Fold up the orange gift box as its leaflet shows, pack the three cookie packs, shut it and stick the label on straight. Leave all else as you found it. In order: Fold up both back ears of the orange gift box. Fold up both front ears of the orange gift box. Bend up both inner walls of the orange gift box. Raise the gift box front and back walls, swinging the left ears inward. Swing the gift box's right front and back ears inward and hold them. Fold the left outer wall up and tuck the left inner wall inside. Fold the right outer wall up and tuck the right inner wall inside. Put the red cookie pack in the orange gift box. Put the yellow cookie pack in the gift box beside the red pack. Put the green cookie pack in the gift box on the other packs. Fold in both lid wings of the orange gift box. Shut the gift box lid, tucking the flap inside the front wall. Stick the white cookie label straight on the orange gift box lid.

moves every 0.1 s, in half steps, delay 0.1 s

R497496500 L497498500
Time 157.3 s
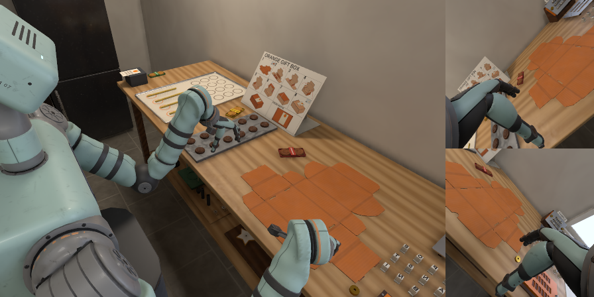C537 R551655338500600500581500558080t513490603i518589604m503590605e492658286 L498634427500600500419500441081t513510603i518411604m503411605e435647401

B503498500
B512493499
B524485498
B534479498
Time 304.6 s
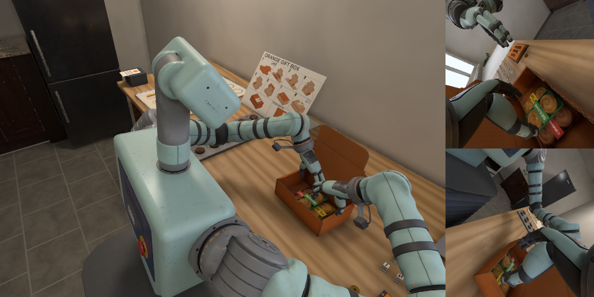C537 R569647376508597521431490572059t513504605i517576606m503576605e576624282 L567662415513599508450500587061t512497605i518424605m503424605e490645460

R557474525491480473500 L473454547509526495500
R558474523493478474500 L478456547512530494500
R555476521493480474500 L480456545512530494500
R533484513495490483500 L481456544512530494500
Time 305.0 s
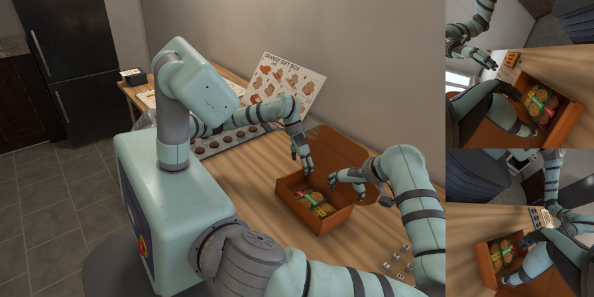C537 R583642382524596518420509559060t513503605i517576606m503576605e580618294 L560653425519598512466495594061t512497605i518424605m503424605e486638467

L480456545513530493500
L480454545513530493500
L481458541512526494500
L489474524507516498500
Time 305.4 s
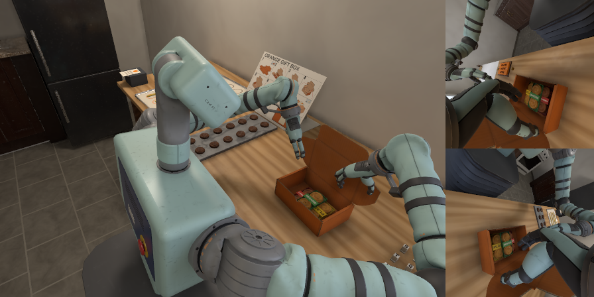C537 R587640383530594517418516555060t513503605i517576606m503576605e581615298 L557643436527595516488487598061t512497605i518424605m503424605e484630472

L495490506503506500500
hold
L498498499
hold
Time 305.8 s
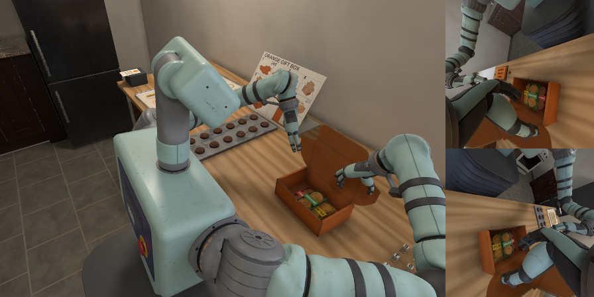C537 R587640383530594517418516555060t513503605i517576606m503576605e581616298 L556640439530594517495484599061t512497605i518424605m503424605e483627473

hold
hold
hold
R498496499
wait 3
R528500510495486496500 L524500519503512502500e530494485
R562504521491472495500 L550502540508526506500e556480471
R577506528490468497500 L561506551509532507500
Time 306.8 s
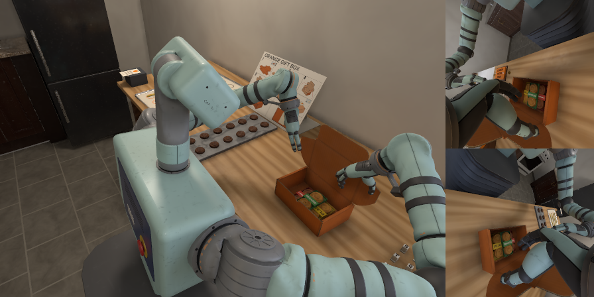C537 R590640384530594517416517552060t513503605i517576606m503576605e581615300 L558640440530594516499483599061t512497605i518424605m503424605e485627472

R570506527490470497500 L560506550511530506500
R537512521494480495500 L538512523508520503500
R502518517 L515518494
R486520514 L505522481
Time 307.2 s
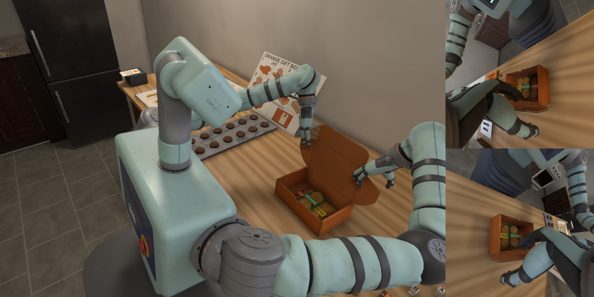C537 R604643390527595516408521532060t513503605i517576606m503576605e582613315 L570643449528595516520479596061t512497605i518424605m503424605e497621465

R483522515 L505522478
R486524517 L509524479
R488524518500502500500 L509522482498496499500
R490512513503514502500 L506512487495484496500
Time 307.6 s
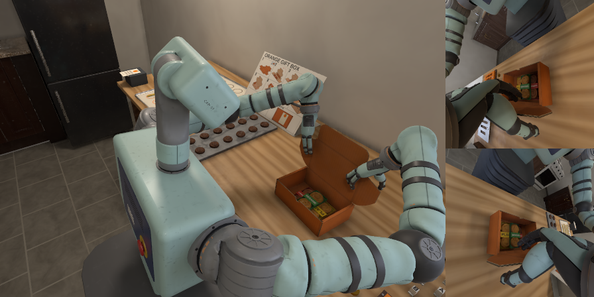C537 R601649393529594516408522532060t513503605i517576606m503576605e581616318 L572649445528594516520477595061t512497605i518424605m503424605e499625462

R491498505509528505500 L500500490492472494500
R490492503511534506500 L497492490491468493500
R490492503511532506500 L496492492489468494500
R494496501508520503500 L497494495492480497500
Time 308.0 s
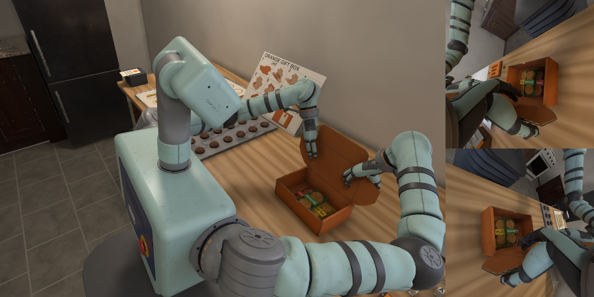C537 R600650396529595516414518548060t513503605i517576606m503576605e581619315 L573650443529594517502482598061t512497605i518424605m503424605e496629463

hold
hold
hold
R496496499502508501500t500502500m500497500 L497496498498492499500t500497500i500503500m500503500
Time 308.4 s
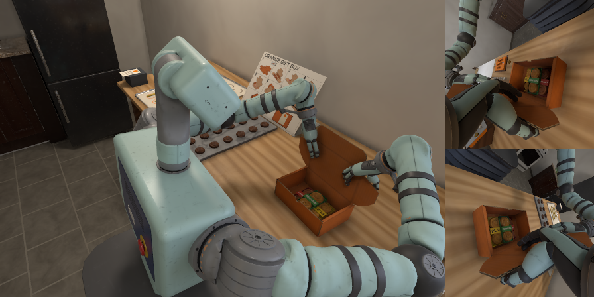C537 R599650396529594516419515556060t513503605i517576606m503576605e581621313 L573650442529594516493485599061t512497605i518424605m503424605e495631464

R493494499505516504500t500504500i500497500m500495500 L497496498495482496500t500495500i500505500m500505500
R493494499508520503500t500499500 L495496496495480496500t501500500i500505500
R494494498506520502500i500497500m500495500 L495494496495480496500i500505500m500505500
R494494498506520502500i500497500m500495500 L495494496494480495500t501502500i500505500m500505500
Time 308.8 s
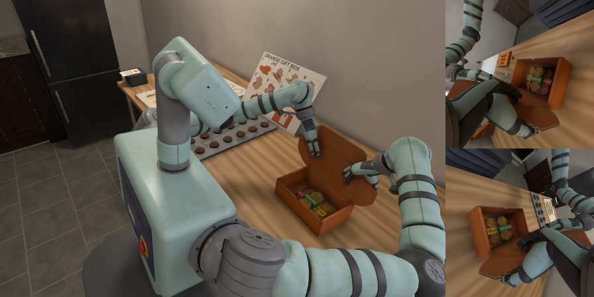C537 R599650396528595516424512564056t512504605i517573606m504573605e581622310 L573650442528594517483488598056t512496604i518428605m504426606e493632465

R492494497508520503500i500497500 L492494497492480497500i500505500m500505499
R494494495508520503500i500497500m499495500 L492494497492480497500i500505500m499505499
R494496495505520504500i500497500m499495500 L492496497495480496500i500505500e488518498
R494496495505520504500i500496499 L492496497495480496500i500505500m499505500
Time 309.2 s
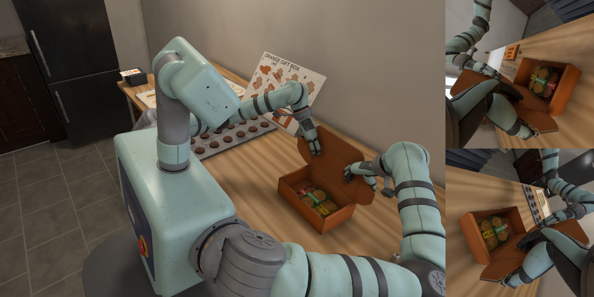C537 R598649396528594516435507575056t511502605i517570606m504572606e581623306 L572649441528595516468493595054t511497604i518434605m504428605e489635467

R494494495508522503500i500496500m499494499 L492494497494480495500i500505500
R492496497508522503500i501495500 L492496497494478495500i500505500m499505500
R492496497508522503500i501495500m499494499 L492496497494478495500i500505500m499505499
R492494497508522503500i500495500m499494499 L492494497494478495500i500505500m499506499
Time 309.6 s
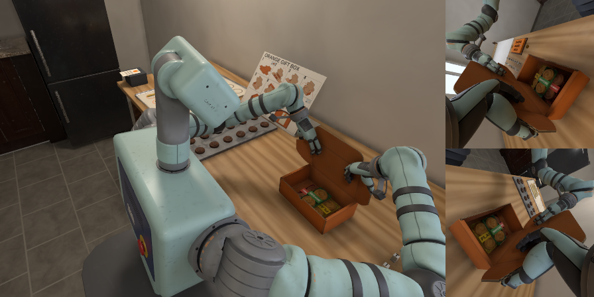C537 R596649395528595516447502585053t510502604i517565605m504569606e580623302 L571649440528595517454498589050t511497604i517440605m504430606e486638467

R492494497508522503500i500495500 L494494495494478495500i500505500
R492496497508522503500i500495500m499495500 L494496495494478495500i500505500m499505500
R494496498508522503500i500495500m499495500 L495494496494478495500i500505500m499505500
R493494499508522503500i500495500m499495500 L495494496492478497500i500505500m499505500
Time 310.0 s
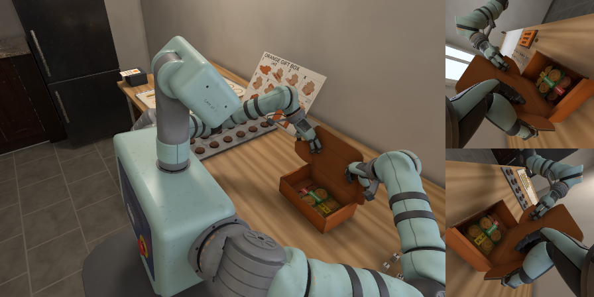C537 R595648395528595516461496592047t511502605i518559605m504566605e580624298 L570648439528594517441503580045t511497604i517446605m504433605e483640468

R493496499508522503500i500495500m499494500 L497496495492478497500i500505500m499505500
R493496499508522503500i500494500m500494500 L495496493494478495500i500505500m499505500
R492494501505520504500i500494500m500494500 L496496492494480495500i500506500m499505500
R489496504502510501500i500494500m500494500 L497496490497490498500i500506500m500506500
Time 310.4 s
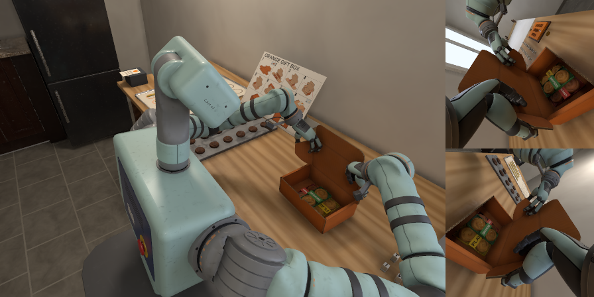C537 R594648395528594517476490597041t511502605i518553606m504560606e579625295 L570648438528595516429509570040t511498604i517452606m504439606e481642468

R487498507498496499500i500494500m499494500 L498498486500504500500i500505500m500506500
R483498505497486498500t502500500i500494500m499494500 L497498485504514501500m500506499
R483498502495480496500i500494499m500494499 L495498483508520503500m500506499
R486498502494478495500m500494499 L494498485508522503500m500505500
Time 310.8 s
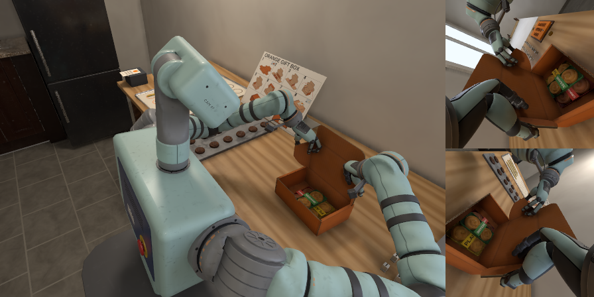C537 R592648396528595516476491597036t512500604i518546606m503552606e579625296 L569648436529594516429509570035t512499604i518457606m504446605e482642468

R486498502492480497500i500497500m500494500 L494498488505520504500m500504500e512498494
R489498501494480498500m500495500 L493498492505518504500m500504500
R492498501495482496500m500495500 L494498495505518504500m500505500
R494496498495486496500t501508501i499497499m500499499 L495498496505514504500m500505500
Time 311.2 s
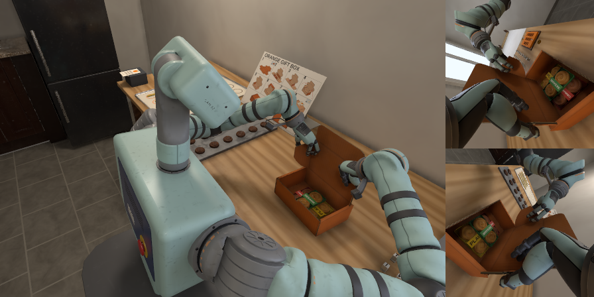C537 R590648396528595516460496592031t512500604i518542605m503545605e580624298 L568648434529594516441504581032t512499604i517459605m504451605e484641467

R495496496497492498500t501519500i499491496m500497498 L496496499504510501500m500505500
R498498496498496499500t501529497i498486492m501495496 L496496502t500492500i500504498m500501499
R499498494t501527496i499487492m501494496 L495496503t501481500i499511496m500502498
R501496496t502526493i498489494m501491497 L495496503t502472497i498515492m500505496
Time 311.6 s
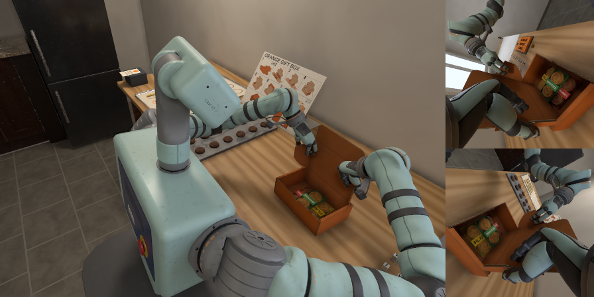C537 R589648396529594516453499588012t513513605i517533601m504541603e580623299 L568648434529594516448501585027t513498604i517460605m504457605e484640468

R500496497m500490498 L496498502t502472496i498513493m500506497
Lt502473493i498509495m500508498
Rt503521493i498491494m500494499 Lm501510498
Rt503523493m500495498 Lt502479493i498509494
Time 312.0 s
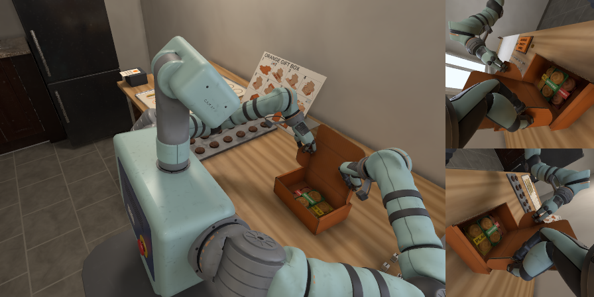C537 R590648395529594516453499588000t512520604i516529600m504534602e580623299 L567648435529594516448501585001t513480604i516470600m503462602e484640468

Rt503524492 Lt502478493m501505499
R497498500501500498500i499493495 L498498496501500498500
R481506505506500489500 L496504482506500489500t502477492
R465512508512500479500 L492512468512500479500
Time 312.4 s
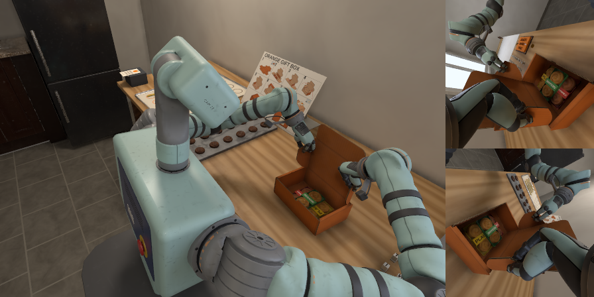C537 R589648395529594517453499588000t512520604i516529600m504534603e580624299 L567648434529594517448501585000t513480604i516470600m504467602e484640468

R464516500515500474500 L484516469515500474500
R469518491515500474500t502522493i498490494 L476518479515500474500i498511492
R473520489515500474500 L475520483515500474500
R476522489518500474500i498488493 L477520484514500473500e459558478
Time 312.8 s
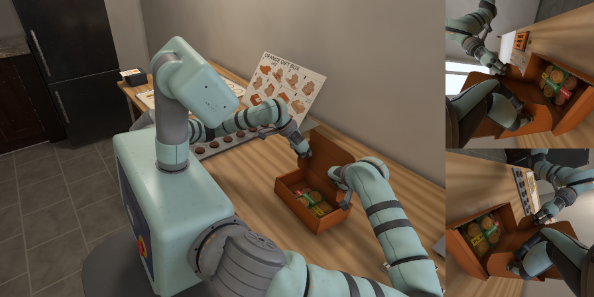C537 R583651395545585525453499588000t514521604i517531601m504532602e578629294 L565651429545585526447501585000t515479604i517469601m504469601e478648466

R477526487518500474500 L477522484514502473500
R479528488515500474500 L478524485517502472500
R480528489515500474500 L481526485517500472500
R482530491515498474500 L483528486515500474500t500478493i498513491m500501500
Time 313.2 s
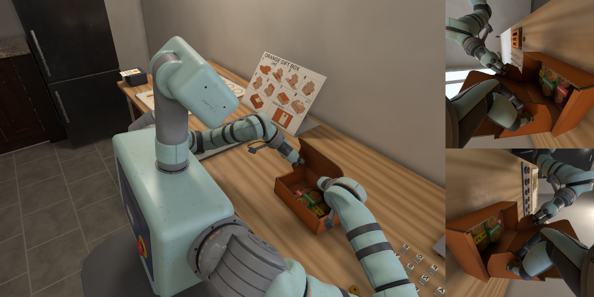C537 R579656393561571534453498588000t514521604i516531601m504532602e573639288 L560656427561571535448502586000t515479604i517468601m504469601e468660462

R485530490515498474500 L483528489515500474500
R486530492515500474500 L485528490515500474500
R487532494517500472500 L486530489517500472500
R488532496515500474500 L489528491515500474500
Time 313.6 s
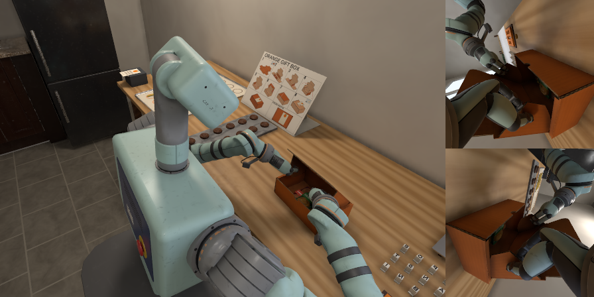C537 R576662391574553542452497588000t514521604i516531601m504532602e564651283 L557662425573553542448503586000t515479604i517468601m504469602e457670455

R492520497510500485500 L492518494510502485500
hold
hold
hold
